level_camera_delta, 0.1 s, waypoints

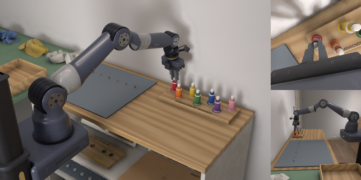R 174 915 1670, 13 98 12, 68 0 -73, 15. Base. Camera 1009, -1 51 86, 100 3 0

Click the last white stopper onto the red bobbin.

R500498500500500500511 B500500500
